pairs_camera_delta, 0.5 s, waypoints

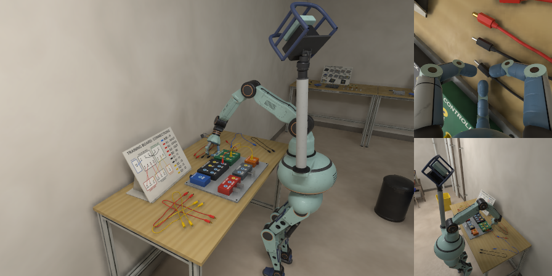R 14 122 1821, -32 94 -10, 48 25 84, 22, tips 0 -19 133, 17 10 132, -16 9 132. Base. Camera 1661, 0 -92 -39

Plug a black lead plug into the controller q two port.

position x=-2 y=+13 z=+3 rotation rx=+0.1 ry=+0.1 rz=+0.2 grip=-1 thumb thumb_x=+0 thumb_y=+0 thumb_z=+0 index index_x=+0 index_y=+0 index_z=+0 middle middle_x=+0 middle_y=+0 middle_z=+0 | base forward=+0 left=+0 turn_left=+0.0
